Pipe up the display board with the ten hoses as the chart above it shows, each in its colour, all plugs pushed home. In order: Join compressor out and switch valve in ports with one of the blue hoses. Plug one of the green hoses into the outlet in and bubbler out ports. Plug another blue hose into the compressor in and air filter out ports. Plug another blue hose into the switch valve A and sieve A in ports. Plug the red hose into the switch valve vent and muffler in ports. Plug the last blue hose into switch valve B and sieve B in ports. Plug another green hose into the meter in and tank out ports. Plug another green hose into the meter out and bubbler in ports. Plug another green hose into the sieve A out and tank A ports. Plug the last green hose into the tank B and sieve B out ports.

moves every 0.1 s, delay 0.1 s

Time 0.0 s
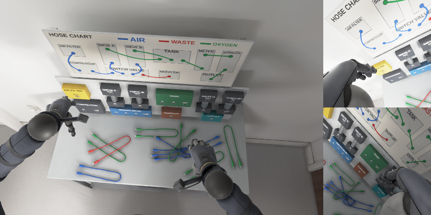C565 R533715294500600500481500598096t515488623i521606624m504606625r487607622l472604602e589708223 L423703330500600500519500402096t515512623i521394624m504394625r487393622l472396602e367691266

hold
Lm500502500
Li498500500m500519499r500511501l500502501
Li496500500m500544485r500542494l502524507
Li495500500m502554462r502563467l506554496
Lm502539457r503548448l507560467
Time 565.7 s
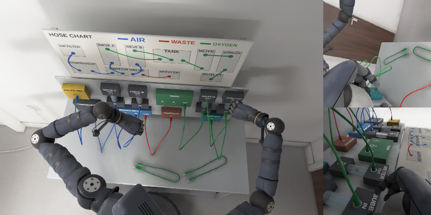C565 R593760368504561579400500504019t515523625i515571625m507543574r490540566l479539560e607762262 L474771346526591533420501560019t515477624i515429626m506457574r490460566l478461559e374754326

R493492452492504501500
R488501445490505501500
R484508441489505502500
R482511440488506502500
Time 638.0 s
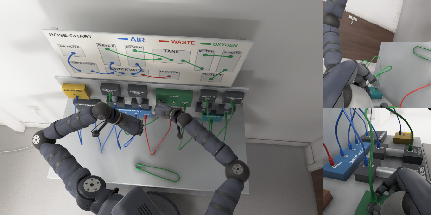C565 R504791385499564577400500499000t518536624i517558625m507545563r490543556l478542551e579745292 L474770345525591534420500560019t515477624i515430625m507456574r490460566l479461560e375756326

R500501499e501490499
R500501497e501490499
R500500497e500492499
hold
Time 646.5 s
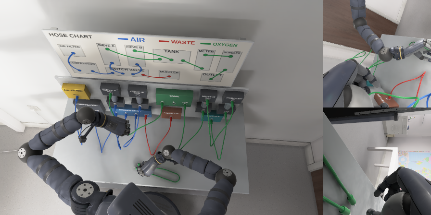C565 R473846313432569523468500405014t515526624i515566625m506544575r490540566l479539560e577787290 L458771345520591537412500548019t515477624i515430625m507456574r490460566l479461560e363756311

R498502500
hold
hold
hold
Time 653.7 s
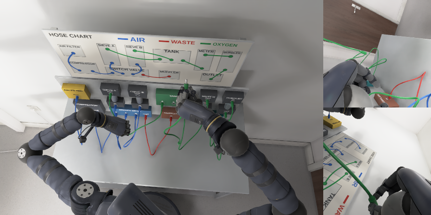C565 R525665341497516599400500497000t516537623i516559626m507545563r490543556l478542551e600699254 L458771344520591537412500548019t515477624i515430625m507456574r490460566l479461560e363756311

Rt501512496i502486495
Rt501513496
R500500500
hold
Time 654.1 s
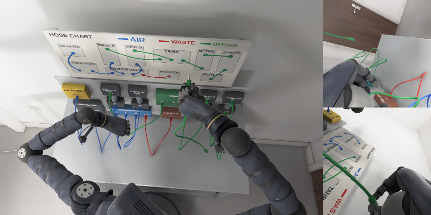C565 R525664341498515599400500498001t516536624i516559626m507545563r490543556l478542551e600699254 L459771344520591537412500548019t515477624i515430625m507456574r490460566l479461560e363756311

hold
hold
hold
hold
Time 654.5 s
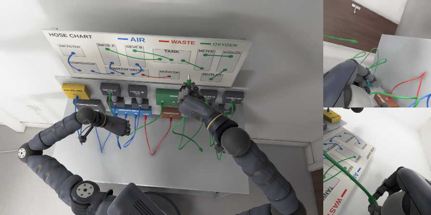C565 R525664341498515599400500498001t516536624i516559626m507545563r490543556l478542551e599699254 L459771344520591537412500548019t515477624i515430625m507456574r490460566l479461560e363756311

hold
hold
hold
hold
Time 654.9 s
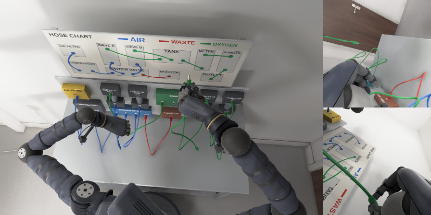C565 R525664341498515599400500498001t516536624i516559626m507545563r490543556l478542551e599699254 L459771344520591537412500548019t515477624i515430625m507456574r490460566l479461560e363756311

hold
hold
hold
hold
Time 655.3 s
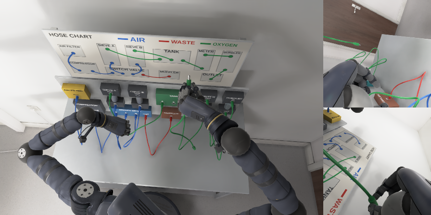C565 R525664341498515599400500498001t516536624i516559626m507545563r490543556l478542551e600699254 L459771344520591537412500548019t515477624i515430625m507456574r490460566l479461560e363756311

hold
hold
hold
hold
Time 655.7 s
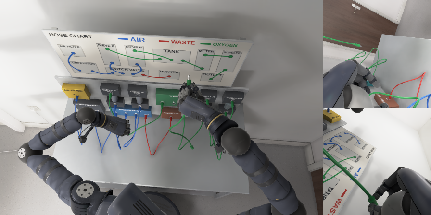C565 R525664341498515599400500498001t516536624i516559626m507545563r490543556l478542551e600699254 L459771344520591537412500548019t515477624i515430625m507456574r490460566l479461560e363756311

hold
hold
hold
hold
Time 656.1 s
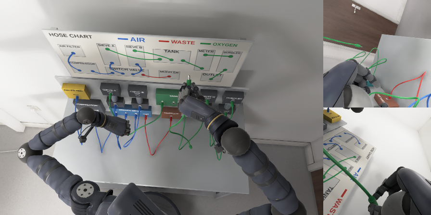C565 R525664341498515599400500498001t516536624i516559626m507545563r490543556l478542551e600699254 L459771344520591537412500548019t515477624i515430625m507456574r490460566l479461560e363756311

hold
hold
hold
hold
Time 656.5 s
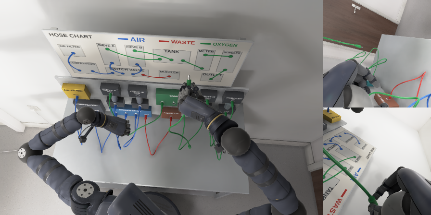C565 R525664341498515599400500498001t516536624i516559626m507545563r490543556l478542551e600699254 L459771344520591537412500548019t515477624i515430625m507456574r490460566l479461560e363756311

hold
hold
hold
hold
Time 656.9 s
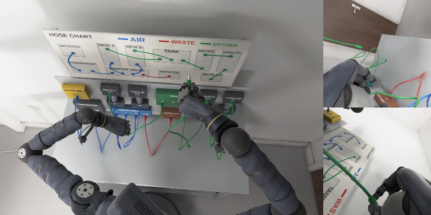C565 R525664341498515599400500498001t516536624i516559626m507545563r490543556l478542551e600699254 L459771344520591537412500548019t515477624i515430625m507456574r490460566l479461560e363756311

hold
hold
hold
hold
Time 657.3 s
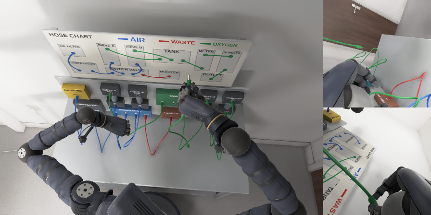C565 R525664341498515599400500498001t516536624i516559626m507545563r490543556l478542551e600699254 L459771344520591537412500548019t515477624i515430625m507456574r490460566l479461560e363756311

hold
hold
hold
hold
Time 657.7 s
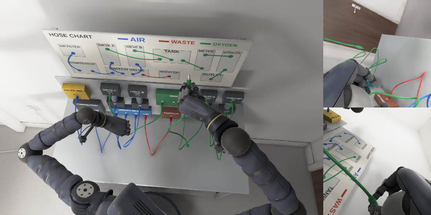C565 R525664341498515599400500498001t516536624i516559626m507545563r490543556l478542551e600699254 L459771344520591537412500548019t515477624i515430625m507456574r490460566l479461560e363756311

hold
hold
hold
hold
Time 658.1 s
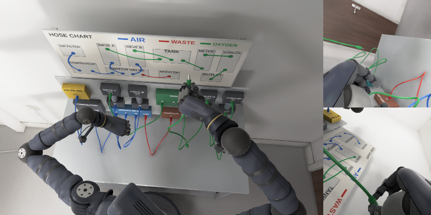C565 R525664341498515599400500498001t516536624i516559626m507545563r490543556l478542551e600699254 L459771344520591537412500548019t515477624i515430625m507456574r490460566l479461560e363756311

L505499497497501498500t499501500i500498500
L511497494493501494500
L520496490488502490500i500499500
L528494486482504488500
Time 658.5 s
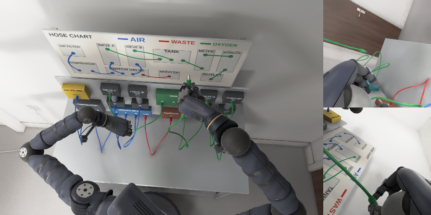C565 R525664341498515599400500498001t516536624i516559626m507545563r490543556l478542551e600699254 L464770342528592527414512549021t515478624i515428625m507456574r490460566l479461560e365758313

Rt501515495 L538493484477505488500
L547492485475505490500
L553492487474504494500e544521536
L557494489475504499500
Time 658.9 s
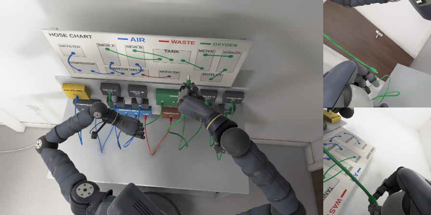C565 R525663341498515599400500498001t516536624i516559626m507545563r490543556l478542551e599699254 L480767335542591496420539546021t515478624i515428625m507456574r490460566l479461560e374765322

L559498492478502505500
L559503496481499509500
L558508501483496512500
L555512505485493515500e552492520
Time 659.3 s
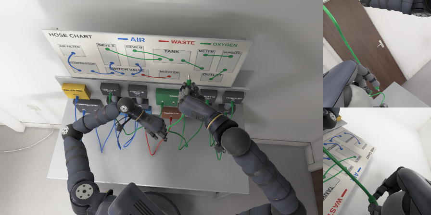C565 R525664341498515599400500498001t516536624i516559626m507545563r490543556l478542551e599699254 L508767331531588463415543531021t515478624i515428625m507456574r490460566l479461560e405770340

L551513510485489517500e547489515
L546513514485487517500e543488511
L538514512486488516500
L529514507488489513500
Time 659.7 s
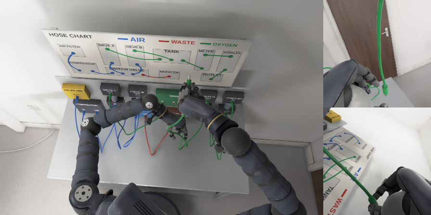C565 R525664341498515599400500498001t516536624i516559626m507545563r490543556l478542551e599699254 L528773335517583447404525509021t515478624i515428625m507456574r490460566l479461560e425765346

L519512499491491509500
L510509491495494505500
L504508486498497502500
L501506485
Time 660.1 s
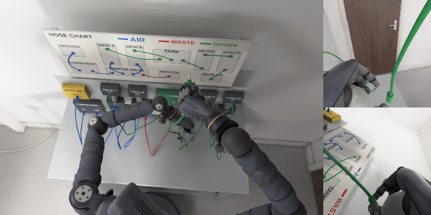C565 R525664341498515599400500498001t516536624i516559626m507545563r490543556l478542551e599699254 L534777333514579441401516499021t515478624i515428625m507456574r490460566l479461560e429766346

L500504488
L500503492
hold
hold
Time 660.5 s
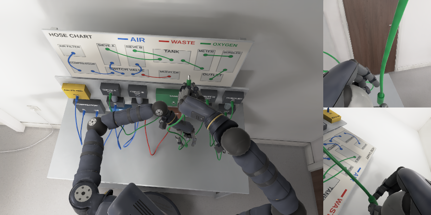C565 R525664341498515599400500498001t516536624i516559626m507545563r490543556l478542551e600699254 L534779328514579441401516498021t515478624i515428625m507456574r490460566l479461560e428767345

L499500500
hold
hold
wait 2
L499500500501500501500t500496501i500505500
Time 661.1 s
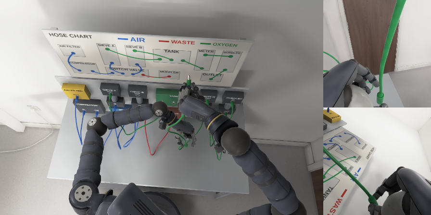C565 R525664341498515599400500498001t516536624i516559626m507545563r490543556l478542551e600699254 L534779328514579441401516498021t515478624i515428625m507456574r490460566l479461560e428767345

L498501501501499503500
Lt500496500i500505500
Lt500495500i500505500
Lt500495500i500505500
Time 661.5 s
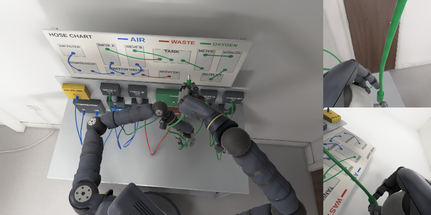C565 R525664341498515599400500498001t516536624i516559626m507545563r490543556l478542551e600699254 L533779328513580441401514497013t515473624i515434625m507456574r490460566l479461560e428766346

Lt500495500i500505500
Lt500495500i500505500
Lt500495500i501505500
Lt500495500i501506500
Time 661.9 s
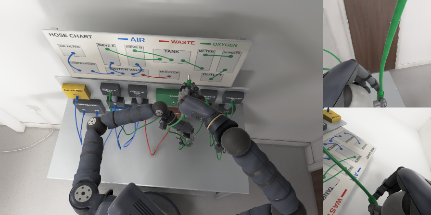C565 R525664341498515599400500498001t516536624i516559626m507545563r490543556l478542551e600699254 L533779328513580441401514497005t515468625i515440626m507456574r490460566l479461560e428766346

Lt500499499i500502499
Lt501488495i502512495m500500499r500500499l500500499
Lt503476490i504523489m500500497r500500497l501500497
Lt504469486i506528486
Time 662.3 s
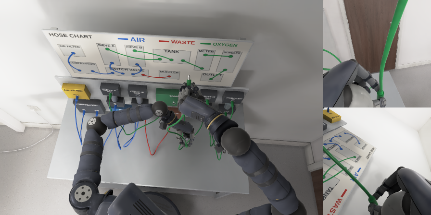C565 R525664341498515599400500498001t516536624i516559626m507545563r490543556l478542551e600699254 L533779328513580441401514497001t515465624i517442625m507456573r490460565l479461558e428766346

Li504528486m500500497r500500497l501499497
Lt504472488m500500497r500500497
Lt505472487m500500497l500500498
Lm500500497r500500497l500500498
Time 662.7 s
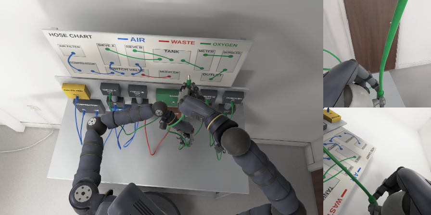C565 R525664341498515599400500498001t516536624i516559626m507545563r490543556l478542551e600699254 L533779328513580441401514497000t514465624i517443625m507456569r490460561l479460555e428766346

hold
Lm500500497r500499497l500499498
hold
R500503501499500500500 Lm500500497r500499498l500499498
R499510502498500500500
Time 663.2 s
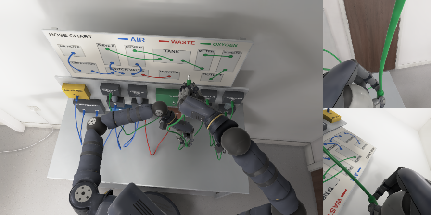C565 R525664341498515599400500498001t516536624i516559626m507545563r490543556l478542551e600699254 L533779328513580441401514497000t514464623i517442625m507456565r490459558l478459553e428766346

R499521505496500500500 L498500502502501499500
R499533508494501500500 L494501506506501497500t506472488m500499499r500499499l500499499
R498544511491501500500e505508502 L488502514511501495500
R497553513489501499500e505508503 L481502521517502492500
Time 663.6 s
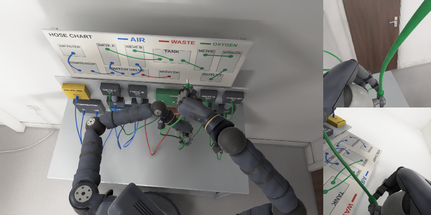C565 R525675344499522597400500499001t516536624i516559626m507545563r490543556l478542551e601701255 L532779330515583446401517499001t515464624i517442625m507455563r490458556l478458551e426766345

R496557514489501499500e505510506 L474503527522502489500r499498500
R496559515489501500500e504511508 L469503531526501487500
R496559515488501500500e502511510 L466502532528501487500
R496559514488501500500e501511512 L465501531529501489500
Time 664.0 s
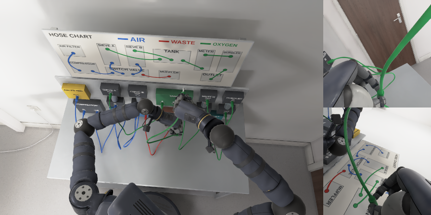C565 R523704351501540591400500501001t516536624i516559626m507545563r490543556l478542551e603706258 L519781346531593482406533512001t516465624i517442625m507455563r490457556l478458551e408768342

R496558514489501500500e501512514 L465500528530501490500
R497558514488501500500e500512516 L464498526530501491500
R498559514488501500500e498513517 L463495523530501493500
R497559515489501500500e497514518 L462493521530501494500
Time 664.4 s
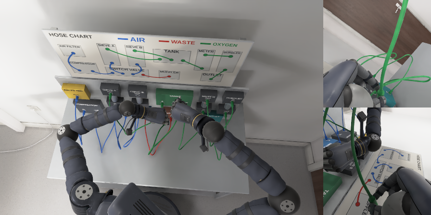C565 R522730357502556583400501502001t516536624i516559626m507545563r490543556l478542551e603712265 L503780359543587523411536529001t516465624i517442625m507455563r490457556l478458551e390768334

R497559515489501501500e496515520 L462492518531500495500
R497558515489501501500e495517522 L461490516532499496500
R497558514489501500500t500515494i502487495e494519523 L460487513532499498500
R497559514489501500500e492520523 L459485510533499499500
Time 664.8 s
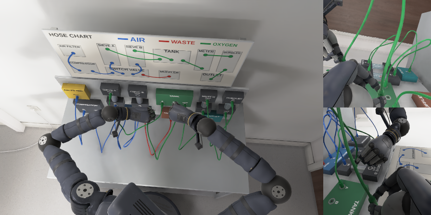C565 R521753362503567574400500504001t516536624i516559626m507545563r490543556l478542551e601717272 L489776367547568556413526541001t516464624i516442625m507455563r490457556l478458551e377766324

R498555514489501501500e491521522 L461484507532499499500
R498548512490500501500e492520519 L465485504529499500500
R498538510493500500500t501513495i503485495e493518516 L473488503523499501500
R499526506496501500500e495514511 L482492502516499501500
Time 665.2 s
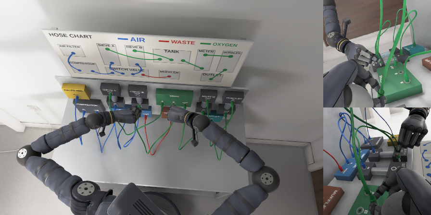C565 R520776368503578563400500504000t515538623i515560626m507545563r490543556l478542551e598726281 L472768370546536581412506547001t517464624i516442625m507455563r490457556l478458551e361757308

R500515503497501500500e497508506 L490496502509500500500
Re498503503 L496498501
hold
hold
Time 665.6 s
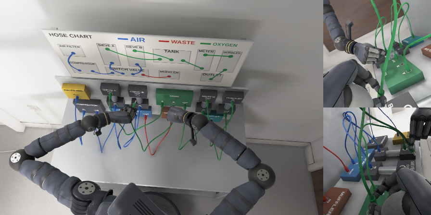C565 R520781369503580560400500505000t515538623i517560626m507545563r490543556l478542551e596730284 L469766371546527585412500547001t517464624i516442625m507455563r490457556l478458551e358753302

hold
hold
Lt502472487
hold
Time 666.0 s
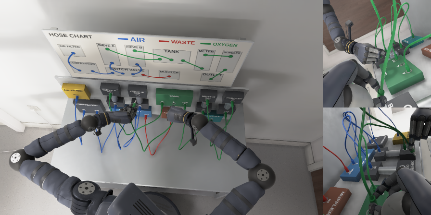C565 R520781369503580560400500505000t515538623i517560626m507545563r490543556l478542551e596730284 L469766371545527585412500547001t517464624i516442625m507455563r490457556l478458551e358753303

hold
hold
hold
hold
hold
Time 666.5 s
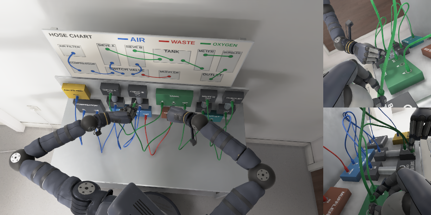C565 R519781369503580560400500505000t515538623i517560626m507545563r490543556l478542551e596730284 L469766371545527585412500547001t517464624i516442625m507455563r490457556l478458551e358753303

hold
hold
hold
hold
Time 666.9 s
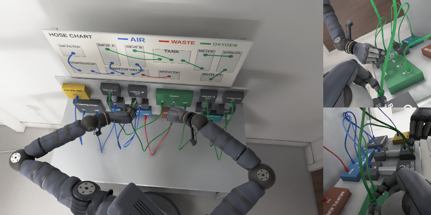C565 R520781369503580560400500505000t515538623i517560626m507545563r490543556l478542551e596730284 L469766371545527585412500547001t517464624i516442625m507455563r490457556l478458551e358753303

hold
Lt501473488i505529485
hold
hold
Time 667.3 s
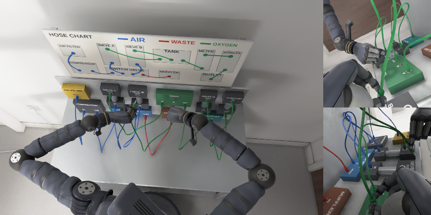C565 R520781369503580560400500505000t515538623i517560626m507545563r490543556l478542551e596730284 L469766371545527585412500547001t517464624i516442625m507455563r490457556l478458551e358753303

hold
hold
hold
hold
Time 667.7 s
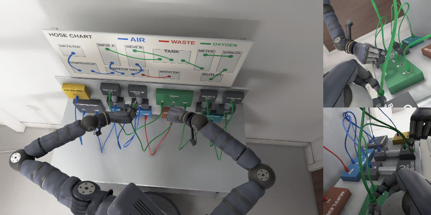C565 R520781369503580560400500505000t515538623i517560626m507545563r490543556l478542551e596730284 L469766371545527585412500547001t516464624i517442625m507455563r490457556l478458551e358753303

hold
hold
hold
hold
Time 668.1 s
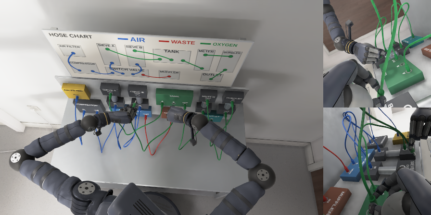C565 R520781369503580560400500505000t515538623i517560626m507545563r490543556l478542551e596730284 L469766371545527585412500547001t516464624i517442625m507455563r490457556l478458551e358753303

hold
Rt502513496
hold
hold
